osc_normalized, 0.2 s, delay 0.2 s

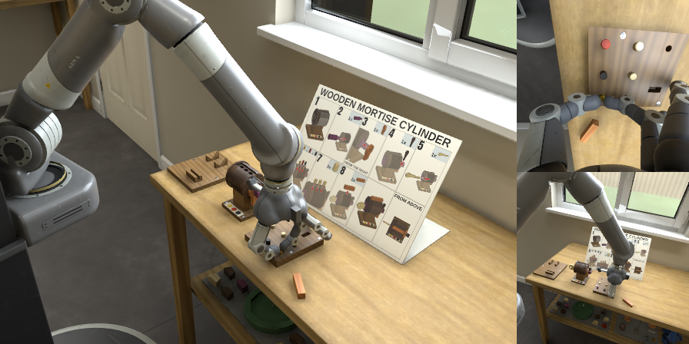R 366 -445 826, 5 -1 -100, 97 -22 5, 3, tips 0 -16 158, 30 115 165, 0 11 160, -30 114 166. Camera -364 -1014 1597, 64 56 -52, 66 -75 0

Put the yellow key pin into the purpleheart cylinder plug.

[0.008, 0.019, 0.057, 0.000, 0.000, 0.000, 1.00, 0.000, 0.000, 0.000, 0.000, -0.009, 0.005, 0.000, 0.000, 0.000, 0.000, 0.000, 0.000]
